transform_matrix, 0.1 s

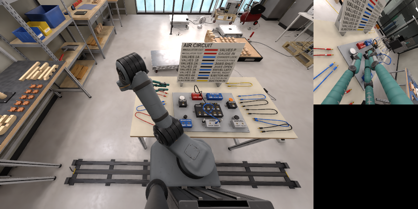R 528 100 274, 32 -85 -43, 15 -40 90, 24. Base. Head 0 57. Camera 10 169 841, 54 0 -84, 0 -100 0
matrix: 0.937 0.147 0.317 0.528 0.349 -0.402 -0.847 0.100 0.003 0.904 -0.428 0.274; gripper: 0.024
base: 0.000 0.000 0.000
head: -0.002 0.998

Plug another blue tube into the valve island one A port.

matrix: 0.937 0.148 0.317 0.528 0.350 -0.407 -0.844 0.100 0.004 0.901 -0.433 0.240
